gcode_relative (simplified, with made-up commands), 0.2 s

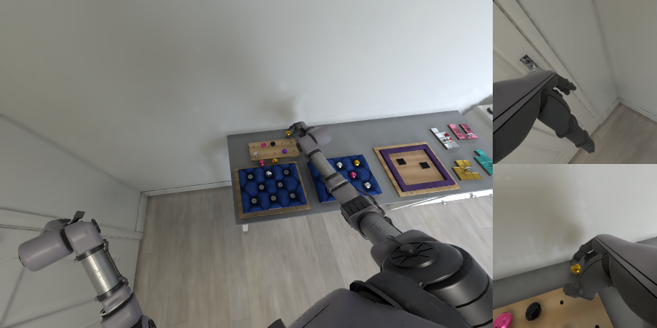R 570 -517 67, 45 38 -81, 55 -83 -8, 23, tips 15 20 125, 23 73 126, 5 43 74, -11 40 66, -27 38 59. L 575 428 168, 15 -3 -99, -71 -70 -9, 96, tips 15 12 123, 26 -105 124, 5 -106 125, -16 -106 122, -40 -102 103. Base. Camera 214 -33 802, 39 -24 -89, -52 -85 0

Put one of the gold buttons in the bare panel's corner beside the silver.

T1 G91 G1 X9.1 Y-15.9 Z-11.0 A0.1 B-0.1 C-0.3 S22.8
